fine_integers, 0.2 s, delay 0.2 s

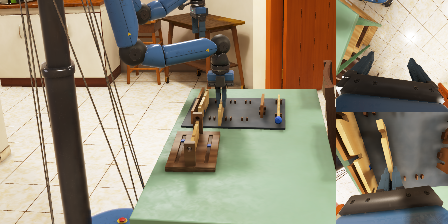R 454 -220 54, 0 0 -100, 92 -40 0, 9. L 555 358 208, 0 0 -100, 0 100 0, 94. Base. Camera -169 -1976 705, 22 92 -34, 97 -25 -6
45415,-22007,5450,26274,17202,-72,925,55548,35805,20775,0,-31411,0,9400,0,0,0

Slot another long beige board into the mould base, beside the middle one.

45449,-22010,10374,26269,17196,-57,20,55553,35820,20765,0,-31413,0,9400,1,-8,-3
